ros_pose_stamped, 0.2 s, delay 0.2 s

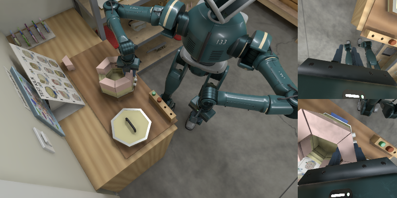R 327 -311 964, -1 0 -100, -33 94 0, 39. L 400 113 992, 1 0 -100, -36 -93 0, 27. Base. Camera 831 69 1872, -41 -21 -89, -48 88 2
right_pose: {position: {x: 0.3270, y: -0.3115, z: 0.9645}, orientation: {x: 0.168, y: -0.986, z: 0.002, w: 0.004}}
right_gripper: {position: 0.0394}
left_pose: {position: {x: 0.4003, y: 0.1133, z: 0.9921}, orientation: {x: -0.984, y: 0.181, z: -0.003, w: 0.001}}
left_gripper: {position: 0.0268}
base: {forward: 0.0000, left: 0.0000, turn_left: 0.000}

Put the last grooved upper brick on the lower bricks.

right_pose: {position: {x: 0.3270, y: -0.3115, z: 0.9654}, orientation: {x: 0.168, y: -0.986, z: 0.002, w: 0.004}}
right_gripper: {position: 0.0504}
left_pose: {position: {x: 0.4003, y: 0.1134, z: 0.9920}, orientation: {x: -0.984, y: 0.181, z: -0.003, w: 0.001}}
base: {forward: 0.0000, left: -0.0001, turn_left: 0.000}
